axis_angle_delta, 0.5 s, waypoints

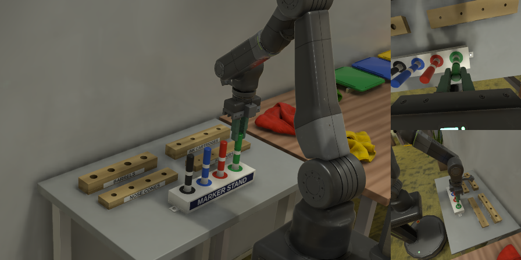R 466 -156 153, 0 0 -100, -9 -100 0, 20. Base. Camera -517 1135 960, 60 -67 -44, -72 -69 8

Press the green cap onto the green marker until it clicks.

position: 0.0 0.0 -0.8; rotation: 0.01 0.02 -1.00 3.0; gripper: 0.9
base: 0.0 0.0 0.0
